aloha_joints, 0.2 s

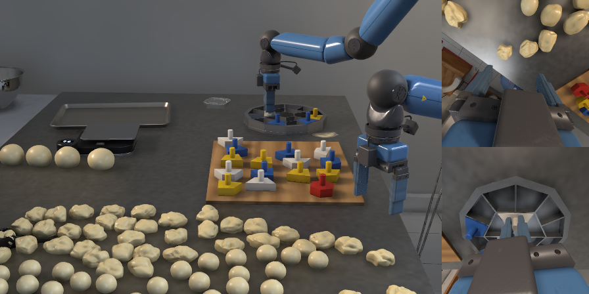R joints 66 29 63 1 -92 -45, 293 -694 52, 1 1 -100, -36 -93 -1, 14. L joints -4 27 79 0 -105 4, 591 178 122, 0 0 -100, 0 -100 0, 94. Torso joints 721. Base. Camera 1429 1078 644, -45 -83 -33, -88 47 0
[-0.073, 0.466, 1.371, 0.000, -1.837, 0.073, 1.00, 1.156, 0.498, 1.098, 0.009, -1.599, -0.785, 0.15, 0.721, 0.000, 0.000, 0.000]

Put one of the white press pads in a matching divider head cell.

[-0.073, 0.466, 1.371, 0.000, -1.837, 0.073, 1.00, 1.156, 0.498, 1.096, 0.009, -1.596, -0.785, 0.29, 0.721, 0.000, 0.000, 0.000]
